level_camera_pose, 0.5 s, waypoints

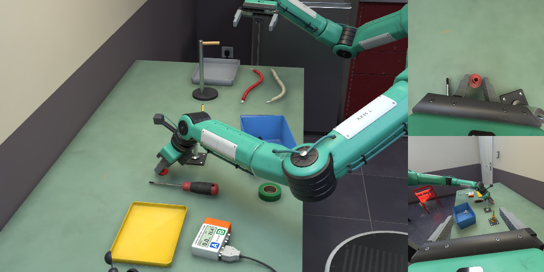R 152 509 1587, -31 26 -92, -95 -4 31, 110. L -136 800 1190, -48 81 32, 55 0 83, 33. Camera 822, -1 51 86, 100 2 0
R538627647469526408405496531110 L466700548452581532555500583033

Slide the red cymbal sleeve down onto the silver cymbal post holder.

L465700548452581532555500583007
